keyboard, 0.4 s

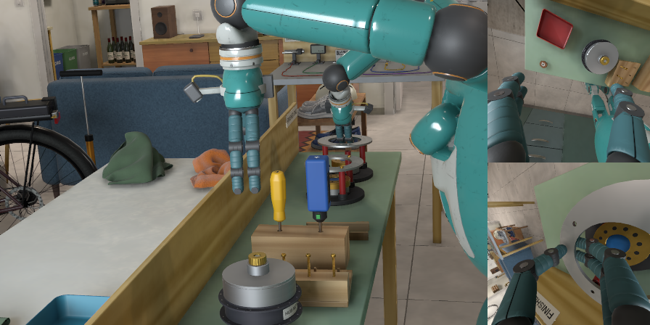R 259 530 2180, 18 79 58, -23 61 -76, 8, tips 0 -11 144, 12 14 146, -12 14 146. L -13 306 1098, 1 100 0, 7 0 100, 126, tips 0 75 145, 12 -74 147, -12 -74 147. Base. Camera 637, -2 26 96, 100 7 0

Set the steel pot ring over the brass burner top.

R> a1 f7 s1 i1 l1 x8
